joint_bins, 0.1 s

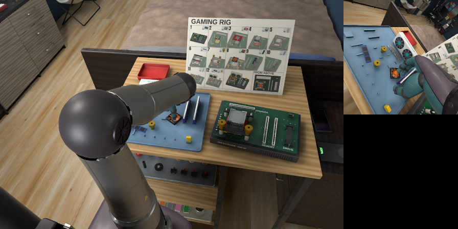R joints -44 3 -48 119 43 37 -69, 455 64 118, 0 -1 -100, 81 58 -1, 35, tips 15 22 124, 24 72 126, 6 72 125, -10 40 66, -21 39 60. Torso joints 560. Base. Camera -109 -193 774, 62 28 -73, 33 -94 -8

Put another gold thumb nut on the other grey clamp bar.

123 134 133 130 136 119 129 93 128 128 128 128 128 128 128 128 128 128 128 128 128 128 128 128 128 128 128
